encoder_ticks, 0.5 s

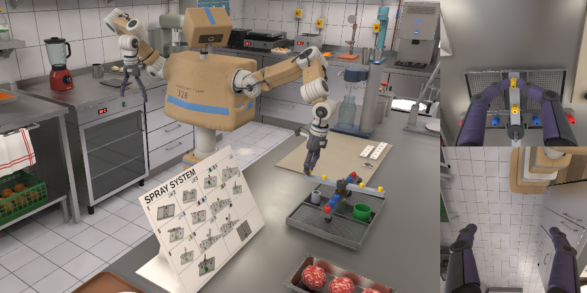R joints 150 27 -110 119 -71 49 92, 288 -192 289, 0 0 -100, 0 100 0, 126, tips 0 -74 146, 0 74 147. L joints -5 120 -24 82 -63 40 85, 238 638 143, 2 -11 -99, -100 2 -2, 7, tips 0 12 145, 0 -12 146. Torso joints 550. Base. Camera 1450 1062 774, -76 -51 -40, -56 83 1
3750,2350,802,3407,1243,2611,3099,126,0,-74,146,0,74,147,1989,3413,1780,2986,1331,2502,3013,7,0,12,145,0,-12,146,550,0,0,2048

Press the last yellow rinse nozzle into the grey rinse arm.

3750,2348,802,3406,1243,2612,3099,126,0,-74,146,0,74,147,1999,3413,1776,3001,1332,2473,3023,0,0,-13,132,0,26,122,549,0,0,2048
